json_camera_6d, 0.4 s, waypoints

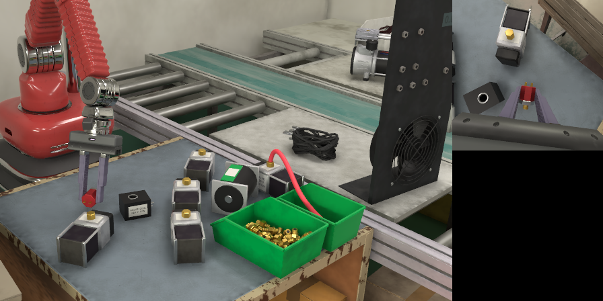R -350 120 1637, -10 99 9, -97 -12 21, 36. Camera 838, 3 -91 -41
{"arm": {"position": [-0.350, 0.120, 1.637], "rotation": [-0.216, 0.068, -0.974, -0.971, -0.119, 0.207], "gripper": 0.036}}

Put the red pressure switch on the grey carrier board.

{"arm": {"position": [-0.319, 0.032, 1.627], "rotation": [-0.178, 0.071, -0.981, -0.980, -0.101, 0.171], "gripper": 0.000}}
